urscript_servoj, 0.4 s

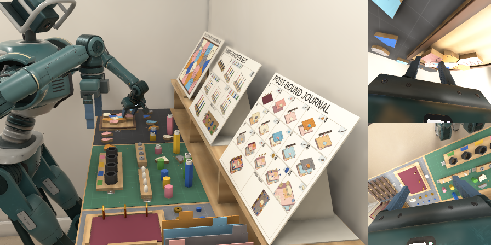R joints 111 81 -83 127 -71 109 -131, 311 -332 289, 1 0 -100, 0 100 0, 110. L joints 89 76 -120 104 -115 97 -20, 303 517 41, -35 53 -77, -82 -57 -2, 45. Torso joints 390. Base. Camera 550 -1457 652, 2 95 -31, 100 -1 2
servoj([1.9359, 1.4160, -1.4551, 2.2179, -1.2360, 1.9055, -2.2800]) # right
rq_move(0) # right
servoj([1.5507, 1.3185, -2.0914, 1.8238, -2.0016, 1.6865, -0.3540]) # left
rq_move(151) # left
set_torso([0.390])
set_base([0.000, 0.000, 0.0000])

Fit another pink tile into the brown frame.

servoj([1.9365, 1.4155, -1.4547, 2.2170, -1.2355, 1.9064, -2.2802]) # right
servoj([1.5430, 1.3111, -2.0943, 1.8169, -2.0009, 1.6776, -0.3490]) # left
rq_move(165) # left
